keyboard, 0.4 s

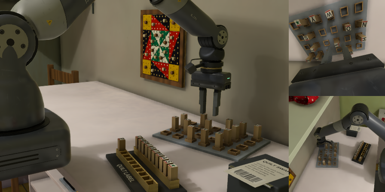R 200 269 1024, 0 100 0, -78 0 62, 32. Base. Camera 351, 0 21 98, 100 -1 0

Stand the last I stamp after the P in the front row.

> a1 f25 q1
